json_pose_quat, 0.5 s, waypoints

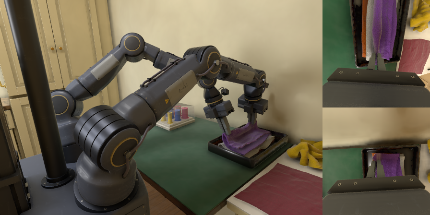R 752 -154 86, 33 16 -93, 6 -99 -14, 5. L 568 -150 88, 16 -33 -93, -5 -94 33, 4. Base. Camera -79 -593 412, 57 78 -27, 79 -61 -7
{"right": {"position": [0.752, -0.154, 0.086], "rotation": [0.076, -0.982, -0.017, -0.172], "gripper": 0.005}, "left": {"position": [0.568, -0.150, 0.088], "rotation": [0.167, 0.983, -0.012, 0.082], "gripper": 0.004}, "base": [0.000, 0.000, 0.000]}

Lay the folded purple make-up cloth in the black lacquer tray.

{"right": {"position": [0.752, -0.137, 0.068], "rotation": [0.072, -0.983, -0.016, -0.171]}, "left": {"position": [0.568, -0.132, 0.072], "rotation": [0.150, 0.985, -0.014, 0.085]}}
